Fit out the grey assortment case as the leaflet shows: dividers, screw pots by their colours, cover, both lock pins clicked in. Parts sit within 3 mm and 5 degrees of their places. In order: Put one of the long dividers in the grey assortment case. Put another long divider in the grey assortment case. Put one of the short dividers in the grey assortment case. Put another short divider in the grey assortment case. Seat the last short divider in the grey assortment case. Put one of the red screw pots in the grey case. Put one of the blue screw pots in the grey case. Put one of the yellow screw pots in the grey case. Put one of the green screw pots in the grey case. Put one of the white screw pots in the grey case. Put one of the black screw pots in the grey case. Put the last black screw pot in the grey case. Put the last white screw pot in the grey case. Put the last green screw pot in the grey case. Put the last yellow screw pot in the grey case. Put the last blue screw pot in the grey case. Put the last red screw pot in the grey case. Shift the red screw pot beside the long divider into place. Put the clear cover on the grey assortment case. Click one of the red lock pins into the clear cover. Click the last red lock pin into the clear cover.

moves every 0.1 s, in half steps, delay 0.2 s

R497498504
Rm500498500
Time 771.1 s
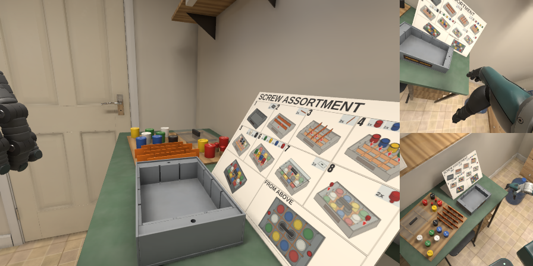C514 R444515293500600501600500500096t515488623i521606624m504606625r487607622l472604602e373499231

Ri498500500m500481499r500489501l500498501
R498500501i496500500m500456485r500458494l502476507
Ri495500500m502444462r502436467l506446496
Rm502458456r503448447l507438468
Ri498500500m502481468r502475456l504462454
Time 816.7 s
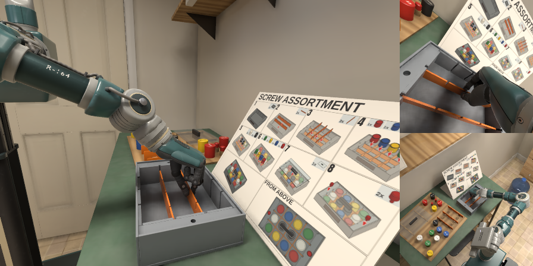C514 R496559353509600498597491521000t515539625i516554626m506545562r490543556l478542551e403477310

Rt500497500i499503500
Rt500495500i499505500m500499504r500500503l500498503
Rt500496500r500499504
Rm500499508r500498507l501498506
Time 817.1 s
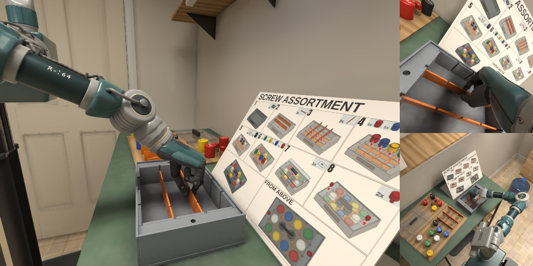C514 R496560353509600498597491521000t514536625i516557626m507545563r490542557l478542551e403477310

Rm500500505l501500504
R498484501m500501504r500501503l501500502
R498460501m500500502r500500502l500500502
R496442509500492500500m500500502r500500502
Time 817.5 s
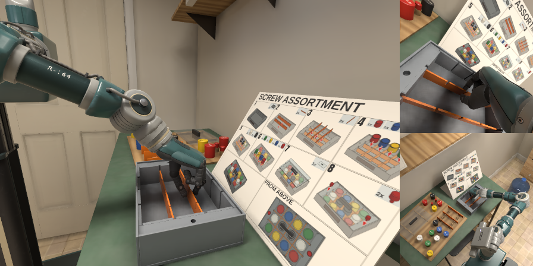C514 R496559353509600498597491521004t514533625i516560626m507544570r490541563l479540557e403477310

R488444524500478500500r500499503
R485458537500468500500m500500502l500500501
R485474541503464501500l501500501
R486486543503462501500
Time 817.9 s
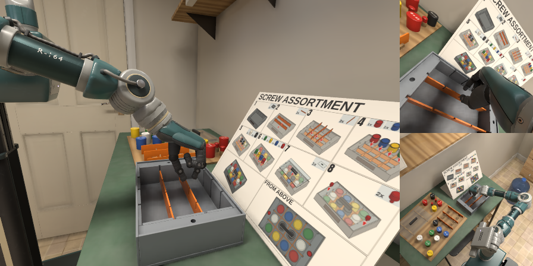C514 R495548357510600499594491533004t515533625i516560626m507544572r490540566l478540558e400475308

R485492541501460502500m500499501
R483496542501460502500l500499501
R483496542501460502500
R483496542500462500500
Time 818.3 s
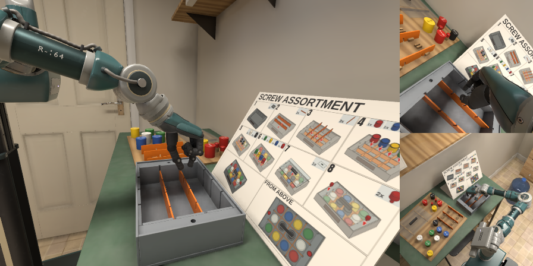C514 R492546365509600502582492557004t515533625i516560626m507543574r490540566l479539559e401475309

R484498544500462500500
R484500544503460501500
R485498541501460502500
R485498541501462502500
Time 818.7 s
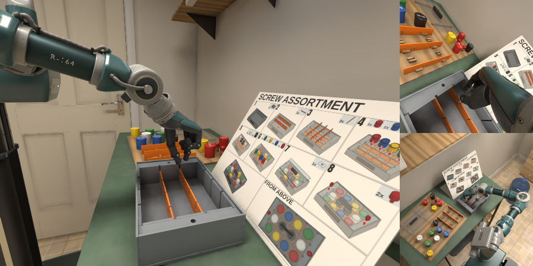C514 R489546374508600504563492577003t515533625i516560626m507543574r490540566l478539560e404477310

R485498541500462500500
R483498542501460502500
R485498541501460502500
R485498541501462502500
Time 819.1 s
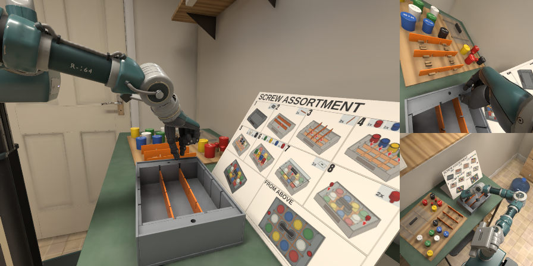C514 R487546382506600506540492592003t515533625i516560626m507543574r490540566l478539560e410480312

R485498541500462500500
R485498541500462500500
R485500541500462500500
R485500541500462500500
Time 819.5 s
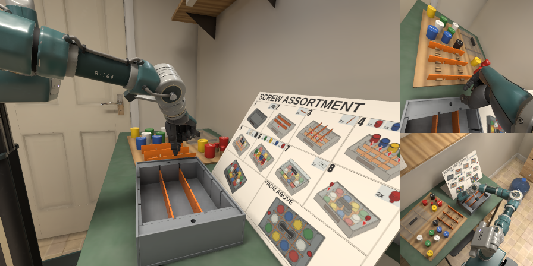C514 R484546390503600507513492599003t515533625i516560626m507543574r490540566l478539560e416484316

R485500541498462501500e538512526
R484502539499462503500e540508529
R485504541501462502500
R487508536500466500500
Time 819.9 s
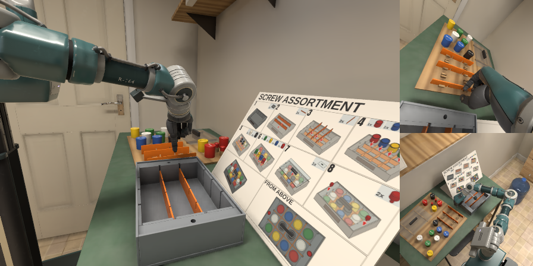C514 R481547399501600507486493599003t515533625i516560626m507543574r490540566l478539560e424487322

R488514529500474500500
R491514518500484500500
R493508508500492500500
hold
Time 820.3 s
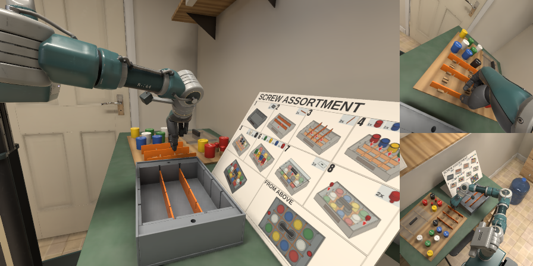C514 R479549405499600507467493594003t515533625i516560626m507543574r490540566l478539560e430489327

hold
hold
R498510501
R498524501498500501500
R498534501
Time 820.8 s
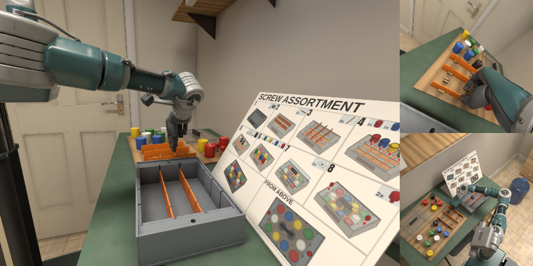C514 R479550405499600507466493594003t515533625i516560626m507543574r490540566l478539560e430490327

R498536501
R496534502
R496528500
R496516500
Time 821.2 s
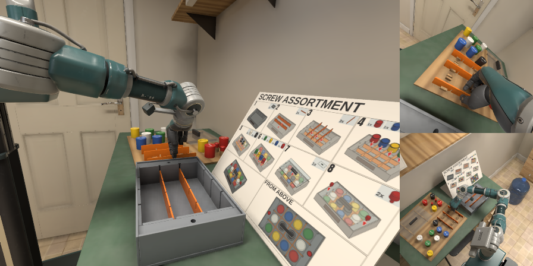C514 R479558405499600507466493594003t515533625i516560626m507543574r490540566l478539560e431492328

hold
R498500501
hold
Rt500503500i500497500
Rt501506500i501494500
R496498502
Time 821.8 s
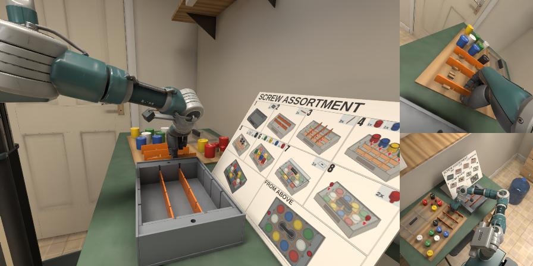C514 R479560405499600507466493594003t515533625i516560626m507543574r490540566l478539560e431493329

Rt500505500i501494500
R498492501t500505500i501495500
R498470501t500503498i500496498r500500499
R497442499t501507497i501492497m500500497r500500497l501501498
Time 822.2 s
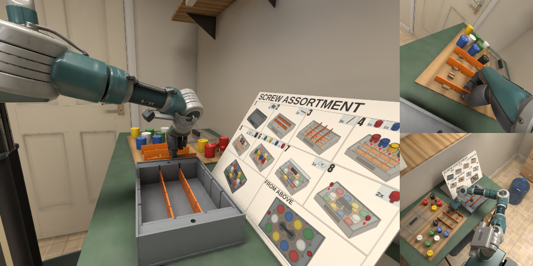C514 R479560405499600507466493594000t515539625i516555626m507543574r490540566l478539560e431492329

R499416489t501508496i501491496
R504408473500502500500t501509497m500500497r500500497l501501497
R511430438502504499500m500500497r500500497l501500497
R516460409501504497500m500500497
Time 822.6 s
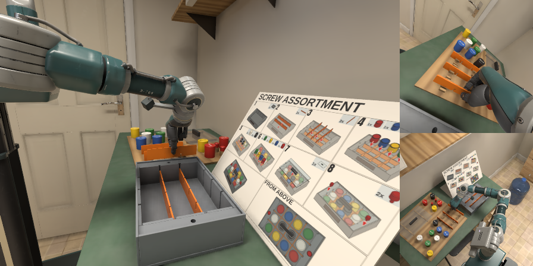C514 R480547403499600507466493594000t515540624i516553625m507543572r490540564l479539558e429489326

R520484389501504497500m500500497r500500497l500500498
R521494386501504497500t501508498m500500497r500500497l500500498
R521498386501504497500
R519498387499504498500m500500497r500501497l500501498
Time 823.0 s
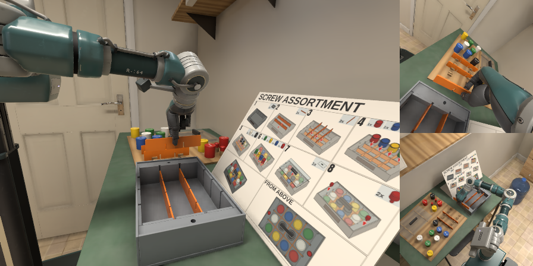C514 R484540384501600508469493595000t515540624i516553625m507543568r490540561l479540555e422485320

R519500387499506498500
R522498388501506497500
R522500388501504497500m500501498r500501498l500501498
R519502392499504498500
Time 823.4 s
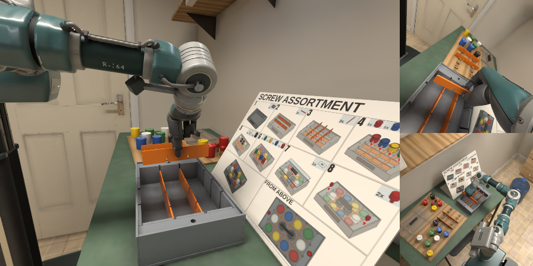C514 R489540360503600508473493596000t515540624i516553625m507543565r490541558l478541553e418484317

R515508411499504498500
R510514436m500501499r500502499e520504512
R504510469
R499502489
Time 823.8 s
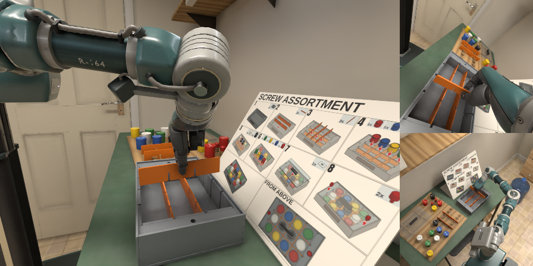C514 R493541339505599509475492597000t515540624i516553625m507545563r490542556l478541551e420485319

hold
R496498502
hold
R498504501501504497500
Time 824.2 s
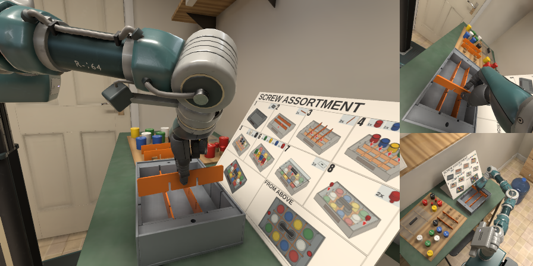C514 R493542336505600508475493597000t515540624i516553625m507545563r490543556l478541551e421485319

R498510501501506497500
R496510500501506497500
R496508502
R496508502
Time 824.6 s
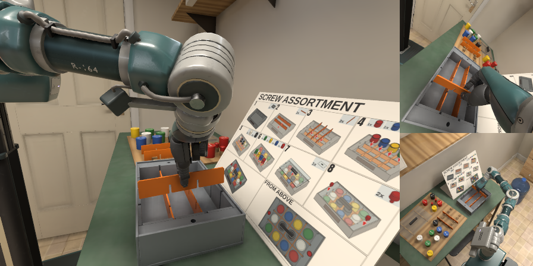C514 R494544336506599509478493597000t515540624i516553625m507545563r490543556l478541551e420485318

R497510504
R495508503
R494506501
R492506502502502499500
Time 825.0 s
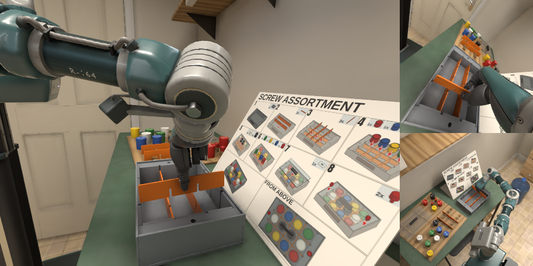C514 R494546337507599509478493597000t515540624i516553625m507545563r490543556l478541551e420485318

R492506502
R494504501500502500500
R496504502498500501500
R499506503499498503500
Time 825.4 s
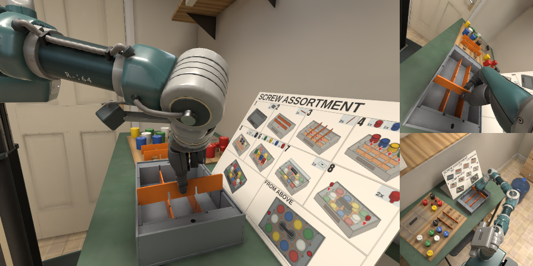C514 R493548336507599510479492598000t515540624i516553625m507545563r490543556l478541551e419485318

R499506503499496503500
R499504503
R497502504499498503500
R498504505498500505500
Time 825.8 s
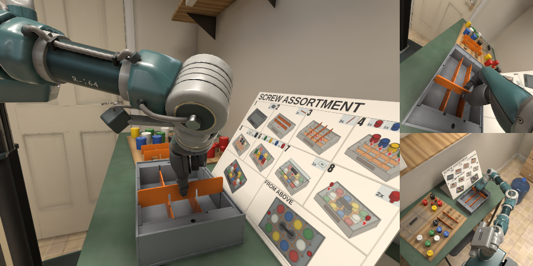C514 R494549337505599509478492597000t515540624i516553625m507545563r490543556l478541551e421486319

R500506504496500506500
hold
R498500501
hold
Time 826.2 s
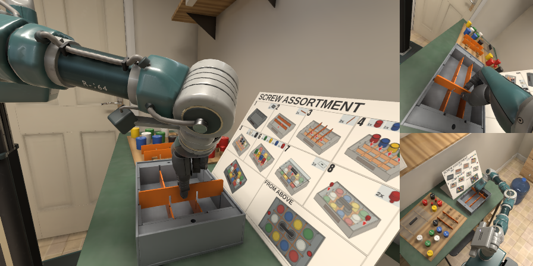C514 R494551337502600508478493597000t515540624i516553625m507545563r490543556l478541551e423487321

hold
R496512502500502500500
R496528502
R496538502501500502500
R499536503
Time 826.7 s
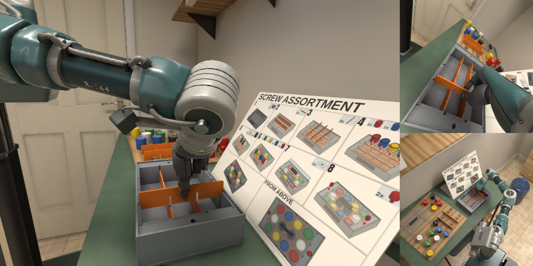C514 R494552337501600508479493597000t515540624i516553625m507545563r490543556l478541551e424488321

R498532501
R496526502499500498500
R496516502
hold
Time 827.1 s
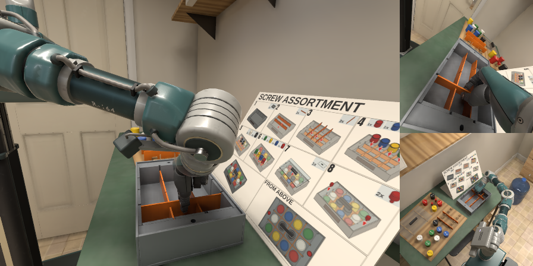C514 R494560337501600508478492597000t515540624i516553625m507545563r490543556l478541551e426491323

R496500502
hold
Rt501506498i501494498
Rt500502499i500498499
Rt500499500i500501500
Rt500499500i500501500
Rt500498500i500502500
Rt500497500i500502500
